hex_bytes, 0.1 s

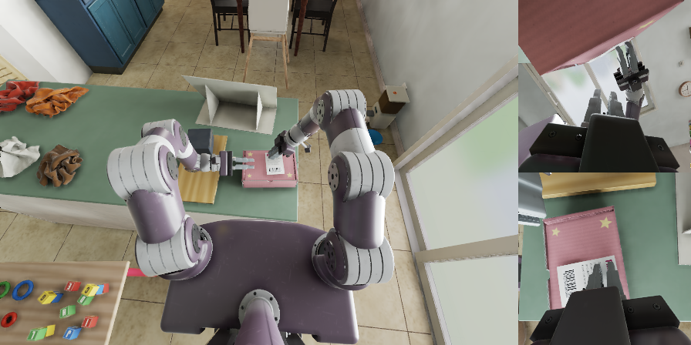R 58 752 489, -54 84 0, -2 -1 100, 12. L -33 695 411, 99 14 6, 3 -59 81, 16. Base. Head 3 62. Camera 843, 0 88 47, 100 0 0

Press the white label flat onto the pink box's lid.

800800800800800800DD57928526FD8097FB800C15800800800800800
